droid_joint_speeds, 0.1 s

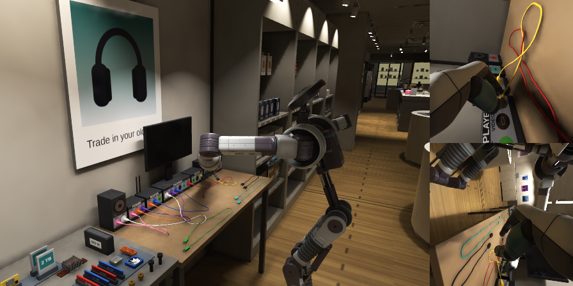R joints 98 104 -101 129 149 -47 -151, 417 -342 138, 61 44 -66, -50 86 11, 16, tips 21 33 153, 23 84 155, 9 54 92. L joints 114 29 -123 96 -11 -17 53, 820 -46 53, 74 -7 -67, -1 99 -12, 0, tips 22 -43 153, 24 -73 154, 9 -54 80. Torso joints 487. Base. Camera -318 1760 835, 49 -84 -24, -86 -50 1

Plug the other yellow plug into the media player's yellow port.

[0.00, 0.00, 0.00, -0.01, 0.01, -0.01, -0.01, 0.86, 0.000, 0.000, 0.000, 0.000, 0.000, 0.000, 0.000, 0.000, 0.000, 0.00, -0.06, -0.03, -0.01, 0.06, -0.16, 0.01, 1.00, 0.000, 0.000, 0.000, 0.000, 0.000, 0.000, 0.000, 0.000, 0.000, 0.000, 0.000, 0.000, 0.00]
